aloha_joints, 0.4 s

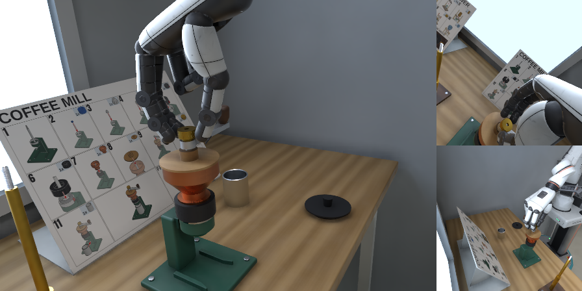R joints -29 2 117 -31 32 27, 562 259 1027, 0 0 -100, 98 21 0, 26, tips 22 43 175, 35 91 178, 8 91 178, -14 61 81, -32 59 74. Torso joints 507. Base. Camera 231 577 1168, 62 -70 -35, -77 -64 -8
[-0.512, 0.030, 2.038, -0.549, 0.558, 0.465, 0.19, 0.022, 0.043, 0.175, 0.035, 0.091, 0.178, 0.008, 0.091, 0.178, -0.014, 0.061, 0.081, -0.032, 0.059, 0.074, 0.507, 0.000, 0.000, 0.000]

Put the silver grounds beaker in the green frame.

[-0.511, 0.025, 2.035, -0.546, 0.566, 0.457, 0.24, 0.021, 0.040, 0.177, 0.035, 0.093, 0.178, 0.009, 0.094, 0.177, -0.014, 0.056, 0.091, -0.030, 0.055, 0.082, 0.507, 0.000, 0.000, 0.000]
